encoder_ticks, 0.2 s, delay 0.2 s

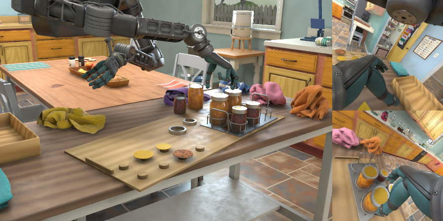R joints 77 -10 -92 50 59 -49 35, 616 203 175, 0 0 -100, 81 58 0, 80, tips 15 -1 124, 24 94 126, 6 94 126, -10 40 66. L joints 13 25 -61 126 31 -39 65, 271 -167 214, -37 -81 -45, -91 42 -1, 86, tips 15 4 124, 21 -97 126, 4 -97 126, -12 -98 122. Torso joints 465. Base. Camera 1327 -977 496, -61 73 -30, 77 64 1
2920,1929,999,2613,2725,1488,2441,80,15,-1,124,24,94,126,6,94,126,-10,40,66,2192,2327,1350,3478,2406,1604,2790,86,15,4,124,21,-97,126,4,-97,126,-12,-98,122,465,0,0,2048

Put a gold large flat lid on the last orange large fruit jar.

2920,1930,999,2614,2725,1489,2441,80,15,-2,125,24,95,125,6,95,126,-10,41,65,2192,2327,1350,3478,2406,1604,2790,86,15,4,124,21,-97,126,4,-97,125,-12,-98,121,465,0,0,2073
